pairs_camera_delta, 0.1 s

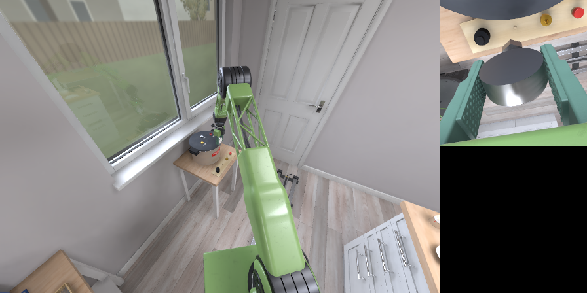R -5 -39 1238, 0 75 66, 51 -56 65, 54. Base. Head -8 41. Camera 1048, 0 -76 -66

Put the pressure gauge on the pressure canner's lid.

position x=-39 y=-38 z=+7 rotation rx=+0.0 ry=-0.1 rz=+0.0 grip=-10 | base forward=+0 left=+0 turn_left=+0.0 | head pan=+0.2 tilt=+0.0
